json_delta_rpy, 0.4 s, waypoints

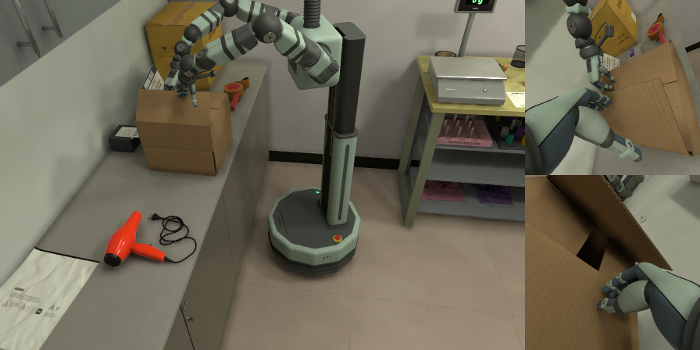R 624 -45 1068, 3 2 -100, 65 76 3, 10, tips 10 24 106, 18 47 106, 4 47 105, -11 48 102. L 561 130 1148, 0 0 -100, -35 94 0, 81, tips 12 10 103, 15 -88 104, 3 -89 105, -10 -90 102. Base. Camera 499 1515 1895, -11 -76 -64, -98 18 -4

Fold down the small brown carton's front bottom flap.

{"right": {"position": {"x": 1.2, "y": -1.3, "z": -7.4}, "rotation": {"roll": 0.2, "pitch": 0.0, "yaw": -0.1}, "grip": 0.00, "thumb": {"thumb_x": 1.9, "thumb_y": 13.5, "thumb_z": -3.8}, "index": {"index_x": 0.0, "index_y": -0.1, "index_z": 0.0}, "middle": {"middle_x": 0.0, "middle_y": 0.1, "middle_z": 0.0}, "ring": {"ring_x": 0.0, "ring_y": -0.1, "ring_z": 0.0}}, "left": {"position": {"x": -34.3, "y": -26.4, "z": -63.0}, "rotation": {"roll": -0.3, "pitch": 0.7, "yaw": -12.8}, "thumb": {"thumb_x": 0.7, "thumb_y": -0.6, "thumb_z": -0.4}, "index": {"index_x": 5.8, "index_y": -4.7, "index_z": -1.4}, "middle": {"middle_x": 0.0, "middle_y": -0.3, "middle_z": 0.8}, "ring": {"ring_x": 0.0, "ring_y": 0.1, "ring_z": 0.0}}, "base": {"forward": 0.0, "left": 0.2, "turn_left": 0.0}}
